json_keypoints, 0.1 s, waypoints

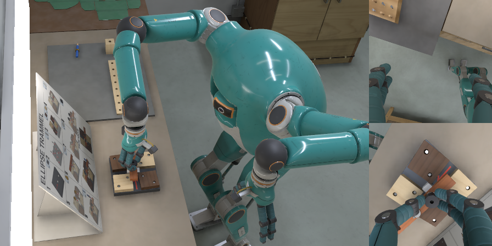R 504 75 70, -1 0 -100, 89 45 -1, 16, tips 0 -16 145, 12 15 146, -12 18 147. L 353 463 237, 0 0 -100, 0 -100 0, 126, tips 0 75 145, 12 -74 147, -12 -74 147. Base. Camera 930 986 1339, -37 -57 -73, -89 46 9
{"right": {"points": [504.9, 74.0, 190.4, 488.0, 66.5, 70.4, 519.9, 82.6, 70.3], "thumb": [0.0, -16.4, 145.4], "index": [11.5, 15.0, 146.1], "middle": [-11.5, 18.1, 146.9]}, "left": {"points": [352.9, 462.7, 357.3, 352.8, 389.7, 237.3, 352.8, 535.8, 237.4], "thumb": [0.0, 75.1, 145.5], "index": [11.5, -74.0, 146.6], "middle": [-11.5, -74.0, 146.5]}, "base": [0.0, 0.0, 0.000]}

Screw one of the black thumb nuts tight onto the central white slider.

{"right": {"points": [504.6, 75.2, 189.4, 492.8, 78.2, 69.5, 514.1, 73.5, 69.3], "thumb": [0.0, -7.2, 142.1], "index": [11.5, 9.6, 144.2], "middle": [-11.5, 8.7, 144.0]}, "left": {"points": [352.8, 462.7, 358.1, 352.9, 389.8, 238.1, 352.8, 535.9, 238.2]}, "base": [0.1, 0.3, 0.000]}
